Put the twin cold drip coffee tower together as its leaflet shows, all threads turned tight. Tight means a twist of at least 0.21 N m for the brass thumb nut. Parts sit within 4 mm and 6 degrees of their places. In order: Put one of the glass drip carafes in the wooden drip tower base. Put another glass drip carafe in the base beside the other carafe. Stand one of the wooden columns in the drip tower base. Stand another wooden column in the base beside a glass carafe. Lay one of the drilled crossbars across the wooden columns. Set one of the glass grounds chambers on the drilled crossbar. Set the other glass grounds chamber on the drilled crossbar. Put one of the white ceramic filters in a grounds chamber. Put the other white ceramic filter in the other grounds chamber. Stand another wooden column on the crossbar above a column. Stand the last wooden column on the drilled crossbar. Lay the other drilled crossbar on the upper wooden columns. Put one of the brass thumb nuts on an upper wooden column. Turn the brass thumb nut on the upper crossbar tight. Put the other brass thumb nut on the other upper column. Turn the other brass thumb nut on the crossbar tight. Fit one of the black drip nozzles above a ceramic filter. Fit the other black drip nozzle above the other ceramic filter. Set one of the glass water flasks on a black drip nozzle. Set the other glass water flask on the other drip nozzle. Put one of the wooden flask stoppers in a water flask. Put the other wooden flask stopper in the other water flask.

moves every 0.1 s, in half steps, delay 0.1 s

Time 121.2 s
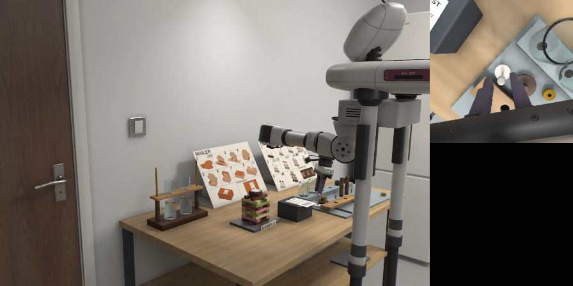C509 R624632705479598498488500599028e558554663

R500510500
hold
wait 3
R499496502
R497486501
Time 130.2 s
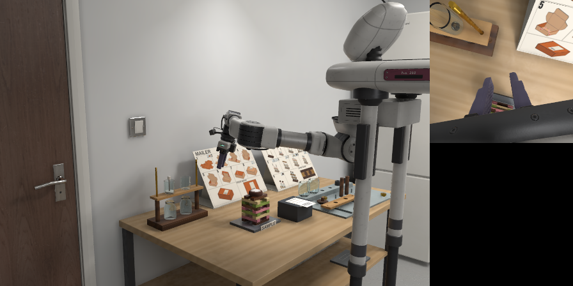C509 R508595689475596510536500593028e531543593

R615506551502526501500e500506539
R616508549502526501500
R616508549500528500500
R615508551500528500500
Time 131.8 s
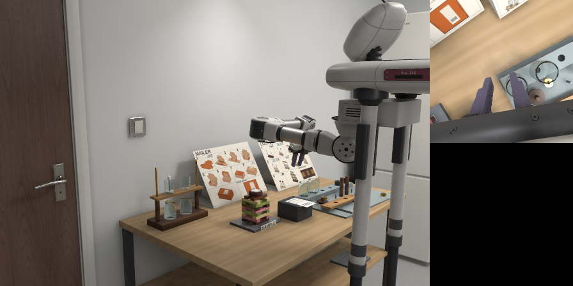C509 R605604733487595530591500541028e547546649

R614518550504526500500
R615518551504526500500
R615520551503528499500
R615520551502528501500e581526561
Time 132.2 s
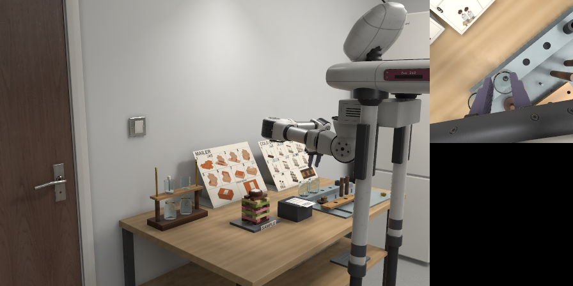C509 R629608744493594534598500522028e561548665

R615520551504526500500e585526556
R615520551504526500500
R615520551504528500500
R615520551504528500500
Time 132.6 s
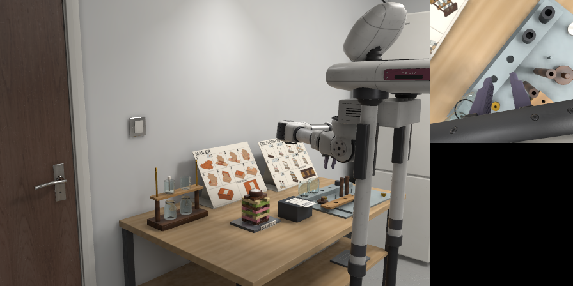C509 R653613755499593536600500503028e579552678

R614522550504528500500
R614522550503526499500
R615522551503526499500
R615522551503528497500
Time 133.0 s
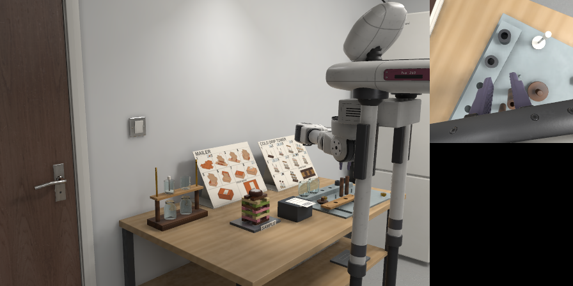C509 R678618766507593537598500483028e601556686

R612524549505528498500
R604524546505524498500
R579520534503518499500
R549514522503512499500
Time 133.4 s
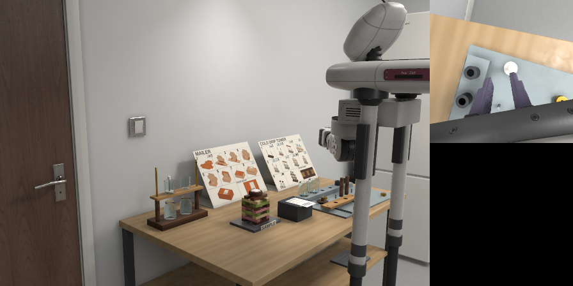C509 R701623776515592536593499464028e629561687

R521508513
hold
hold
hold
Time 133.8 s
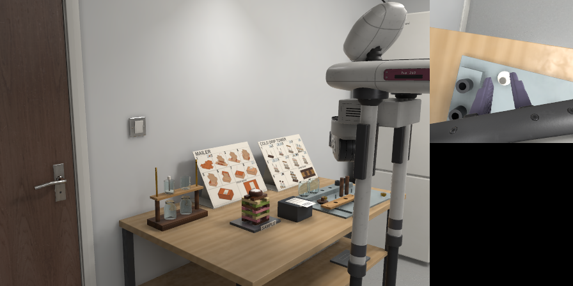C509 R705625778517592536592499461028e640563685

hold
R500510500
R500522500
R500534500
R499538502499500502472
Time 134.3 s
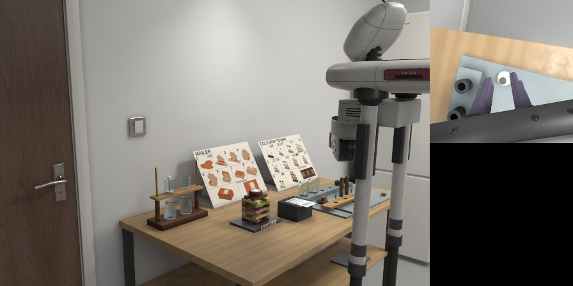C509 R705627778517592537592499461028e640564685

R498534499
R500522500
R500512500
R500504500
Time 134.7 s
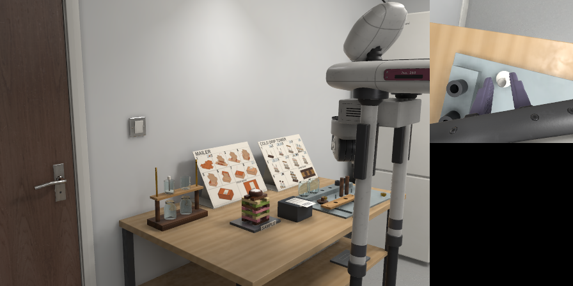C509 R704633778516592536592500461020e643567684

hold
hold
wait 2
R500492500500500500500
R498480499
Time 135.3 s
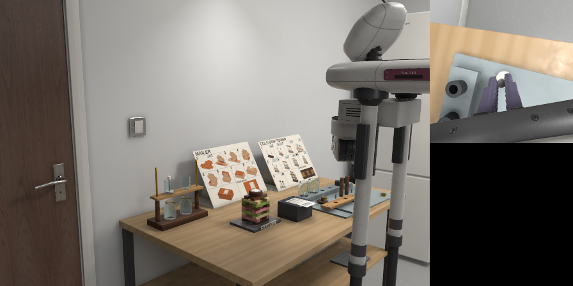C509 R705634778516592536592499461012e643568684

R491464496500496500500
R476456490500492500500
R448446484500488500500
R426444475500484500500
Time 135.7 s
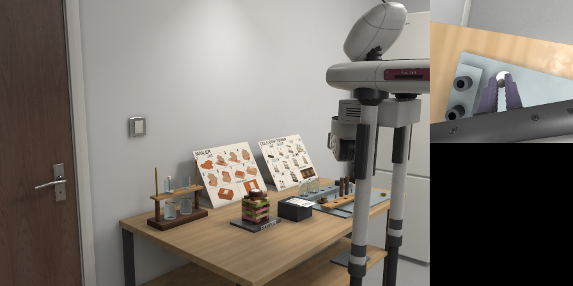C509 R702627777515592537593500464012e636564686

R409446468500482500500e378470509
R403452463498482499500
R399458461498482499500
R398460459498480499500
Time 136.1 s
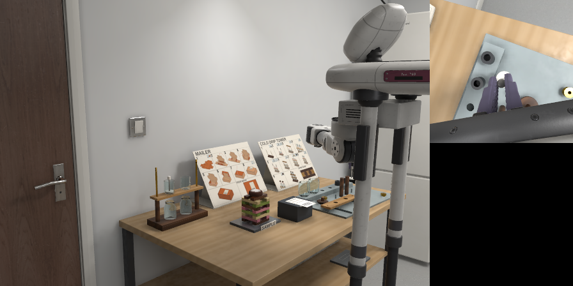C509 R685616771510591539597500476012e611557687

R399466457500480500500
R398470459499482502500
R396472458497482501500
R398474454498480499500e408486461
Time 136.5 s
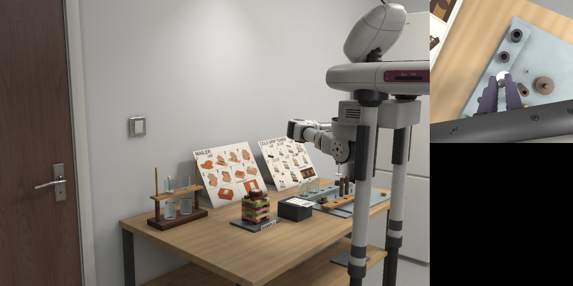C509 R664608762505591541599500489012e589551682

R398476453500480500500
R398480453500482500500
R397480452498482499500
R397482450498480499500
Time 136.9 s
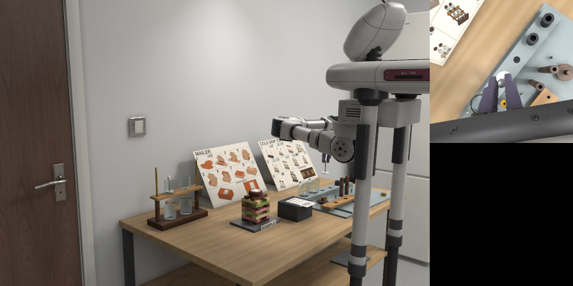C509 R642603752499591541600500503012e571547672

R397482450499480502500
R398484448499480502500
R399484446498482499500e435494431
R401484447498482499500
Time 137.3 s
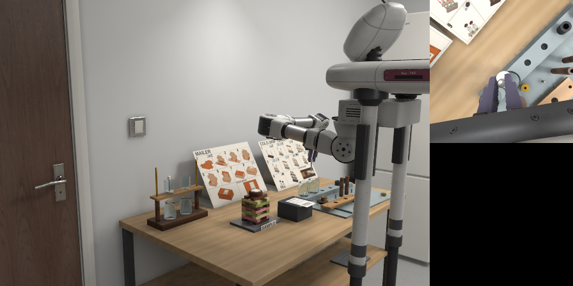C509 R621599741493591541599500517012e555543659

R400484449500482500500
R398484448499480502500
R401482447500480500500
R401482447500480500500e458496416
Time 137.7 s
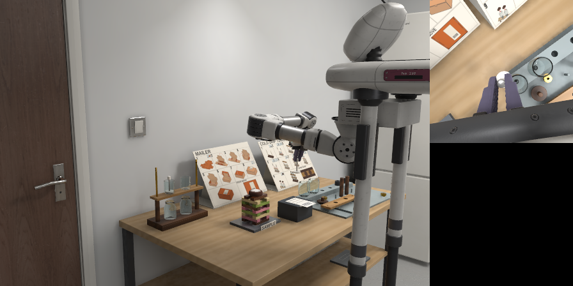C509 R599596729488591539595500530012e543542642

R401482447500482500500
R400480449498482499500
R400480449497480501500
R400480449499480502500
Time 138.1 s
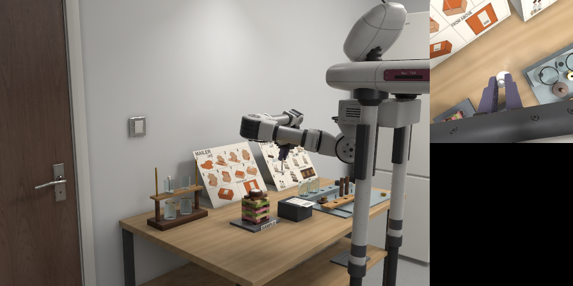C509 R578592718483591537590499543012e535540623

R398480448500482500500e483500413
R398482448500482500500e487504415
R399482451500480500500e492504423
R398482453499480502500
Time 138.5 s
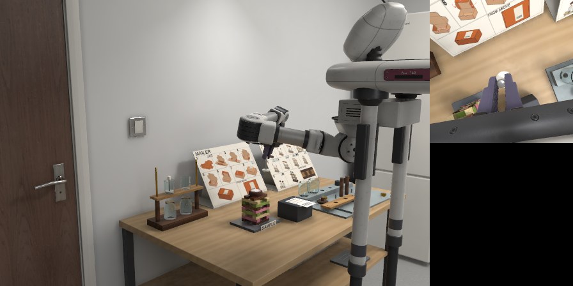C509 R557588706478591534583499555012e531540604

R397482452499480502500
R397484452500482500500
R396484454500482500500
R395486456500480500500
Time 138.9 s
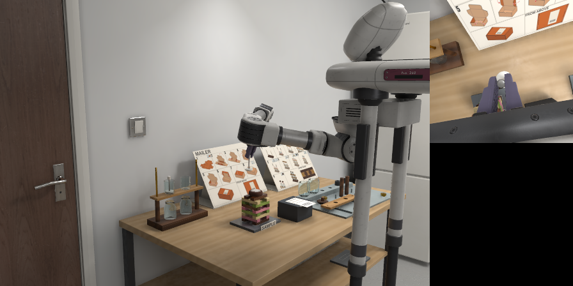C509 R535584695473591531575500566012e531540589

R395488456500480500500
R394488457499480502500
R394490459499482502500e504504474
R395492460500482500500e502506484
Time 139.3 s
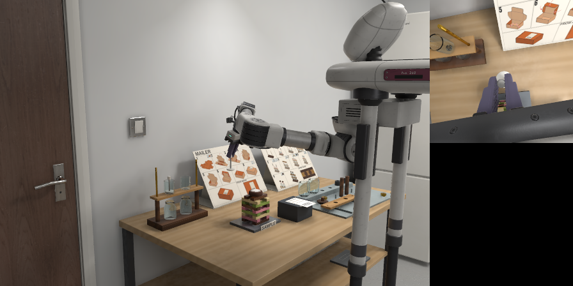C509 R513581685469591526565500576012e533539580

R398494463500482500500e502508486
R406496466499482502500
R429498478499486502500
R455500488
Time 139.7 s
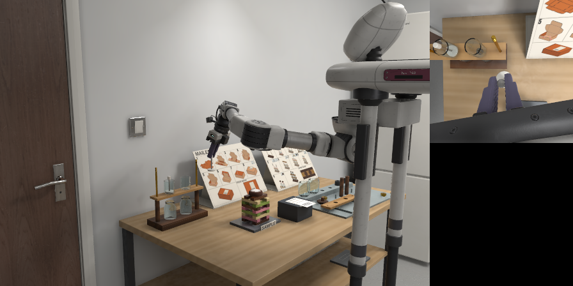C509 R492580677466592522554500584012e533541577

R478500495500496500500
hold
hold
hold
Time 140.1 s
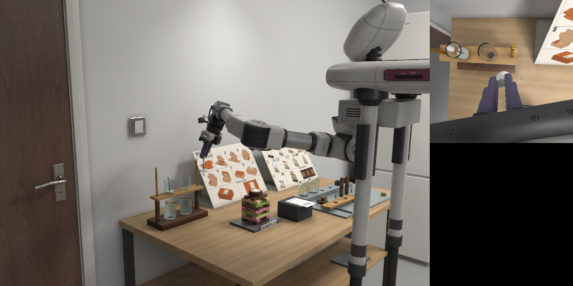C509 R486580675466592520551500586012e533541578

R488500504
R470502505
R449504508
R434506508502500501500
